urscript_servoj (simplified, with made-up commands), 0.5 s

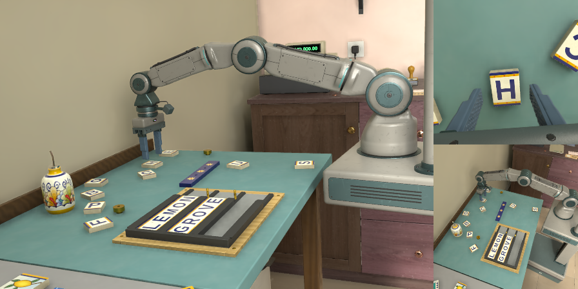R joints -15 66 -5 41 4 73 9, 751 162 46, 1 0 -100, -5 100 0, 60. Torso joints 561. Base. Camera -225 1309 398, 52 -82 -22, -85 -52 -8
servoj([-0.2598, 1.1486, -0.0819, 0.7134, 0.0730, 1.2753, 0.1567])
rq_move(117)
set_torso([0.561])
set_base([0.000, 0.000, 0.0000])

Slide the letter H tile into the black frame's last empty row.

servoj([-0.2504, 1.2208, -0.0765, 0.6302, 0.0762, 1.2946, 0.1531])
set_base([0.000, 0.000, 0.0001])
